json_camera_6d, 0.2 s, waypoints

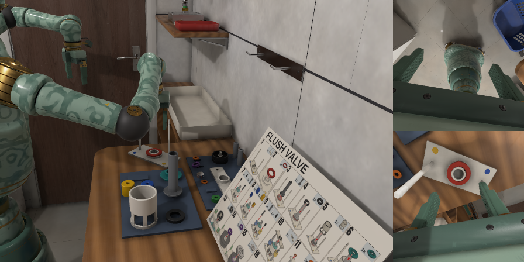R -150 -19 1193, -3 91 41, -100 -2 -2, 66. L -501 -220 1431, -3 91 40, 73 30 -61, 110. Base. Camera 594, 3 -91 -40
{"right": {"position": [-0.150, -0.019, 1.193], "rotation": [0.015, 0.409, -0.912, -1.000, -0.019, -0.025], "gripper": 0.066}, "left": {"position": [-0.501, -0.220, 1.431], "rotation": [0.681, -0.276, 0.678, 0.731, 0.297, -0.614], "gripper": 0.110}, "base": [0.000, 0.000, 0.000]}

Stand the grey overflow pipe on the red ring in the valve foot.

{"right": {"position": [-0.148, -0.052, 1.173], "rotation": [0.014, 0.407, -0.913, -0.999, -0.023, -0.026], "gripper": 0.066}, "left": {"position": [-0.501, -0.220, 1.431], "rotation": [0.681, -0.276, 0.678, 0.731, 0.297, -0.614], "gripper": 0.110}, "base": [0.000, 0.000, 0.000]}
